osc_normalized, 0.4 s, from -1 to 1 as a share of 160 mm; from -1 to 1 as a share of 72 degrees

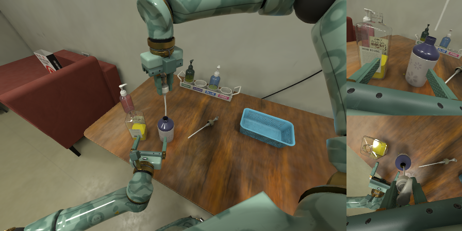R 506 -120 301, -1 0 -100, 26 -97 0, 29. L 467 -38 86, 91 -40 -13, -40 -91 -1, 104. Base. Head -20 48. Camera 167 -27 556, 63 -23 -74, -34 -94 0

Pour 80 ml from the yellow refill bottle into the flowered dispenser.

[-0.001, 0.002, 0.002, -0.002, -0.006, 0.000, 0.57, 0.155, 0.389, 0.029, 0.000, 0.002, 0.016, -0.90, 0.000, 0.000, 0.000, 0.000, 0.000]
